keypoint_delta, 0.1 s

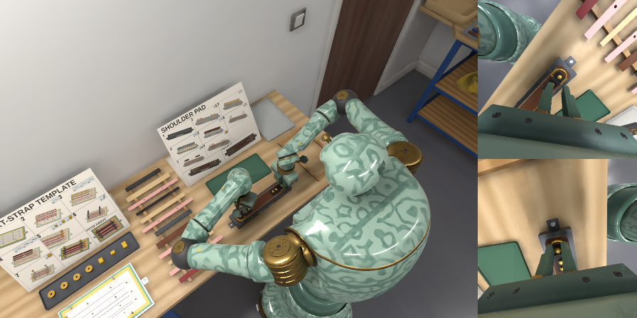R 154 1234 684, 0 100 0, 61 0 -79, 16. L -21 1178 546, 1 100 -1, -93 1 38, 18. Base. Camera 1277, -2 84 55, 100 3 0

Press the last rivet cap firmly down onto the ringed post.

R500498500 L500500500 B500500500
